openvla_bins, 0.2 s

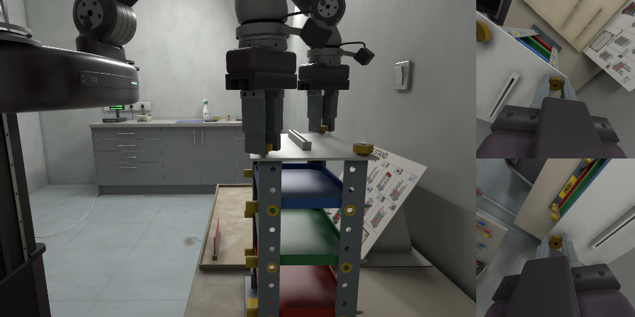R 35 -21 441, 2 98 20, 66 -16 73, 26. L 174 -68 663, 1 98 20, 89 -10 44, 26. Base. Camera 444, -1 -98 -20

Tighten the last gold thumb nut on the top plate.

128 128 128 131 216 147 51 127 128 128 129 217 146 51 128 128 128
